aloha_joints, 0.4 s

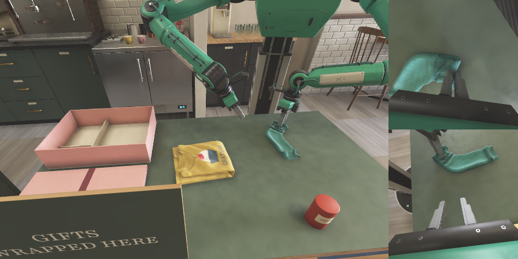R joints 66 56 -102 109 101 -46 -68, 440 -176 120, -17 55 -82, 96 29 -1, 30. L joints 54 24 -108 114 37 -73 -23, 348 22 30, 12 -10 -99, -81 57 -16, 6. Torso joints 734. Base. Camera 1126 -215 541, -77 -18 -61, -22 98 -2
[0.949, 0.424, -1.885, 1.990, 0.649, -1.277, -0.396, 0.06, 1.152, 0.970, -1.772, 1.896, 1.765, -0.806, -1.179, 0.27, 0.734, 0.000, 0.000, 0.000]

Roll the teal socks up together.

[0.985, 0.375, -1.827, 1.911, 0.902, -1.351, -0.447, 0.05, 1.152, 0.970, -1.773, 1.896, 1.765, -0.806, -1.178, 0.27, 0.734, 0.000, 0.000, 0.000]
